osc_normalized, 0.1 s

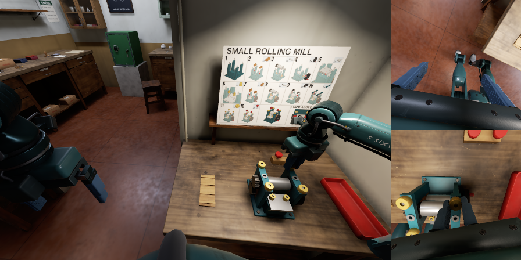R 397 -383 149, 0 0 -100, 4 -100 0, 22. L 289 221 270, -1 0 -100, 0 -100 0, 110. Base. Camera 115 -11 559, 78 -9 -61, -12 -99 0

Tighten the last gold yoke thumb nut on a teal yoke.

[0.000, 0.000, 0.000, 0.002, 0.002, -0.346, 1.00, 0.000, 0.000, 0.000, 0.000, 0.000, 0.000, -1.00, 0.000, 0.000, 0.000]
